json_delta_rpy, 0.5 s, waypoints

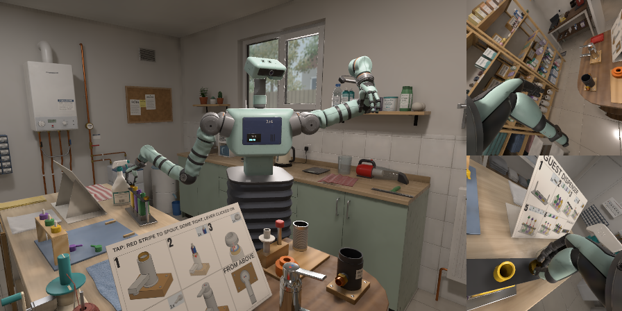R -192 -686 156, 0 0 -100, -24 -97 0, 9, tips 11 27 104, 18 50 104, 4 48 103. L 318 370 560, 0 0 -100, -100 0 0, 81, tips 13 10 103, 18 -89 104, 3 -90 105. Base. Camera 1360 -246 571, -98 9 -17, 9 100 -1

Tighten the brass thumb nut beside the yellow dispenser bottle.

{"right": {"position": {"x": 0.1, "y": -1.0, "z": -9.5}, "rotation": {"roll": 0.3, "pitch": 0.4, "yaw": -67.2}, "grip": 0.09, "thumb": {"thumb_x": 1.7, "thumb_y": 3.0, "thumb_z": -0.7}, "index": {"index_x": -0.1, "index_y": -1.5, "index_z": 0.0}, "middle": {"middle_x": 0.0, "middle_y": 2.1, "middle_z": 1.0}}, "left": {"position": {"x": -0.2, "y": -2.7, "z": 1.0}, "rotation": {"roll": 0.1, "pitch": -0.1, "yaw": 0.0}}}
